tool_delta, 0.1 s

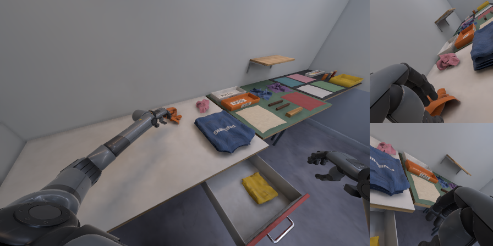R 491 432 250, 5 96 27, 16 -28 95, 35, tips 17 21 123, 26 73 124, 6 73 124, -15 72 121. L -123 541 677, 24 91 35, -49 42 -76, 26, tips 17 -25 123, 25 -68 125, 6 -68 125, -15 -68 121. Base. Head 17 40. Camera 1439, 0 64 77, 100 0 0

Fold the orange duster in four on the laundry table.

R500497511500500500501t500500500i500500500m500500500r500500500 L500505511500500500501t500500501i500501500m500499499r500500500 B500500500 E499500
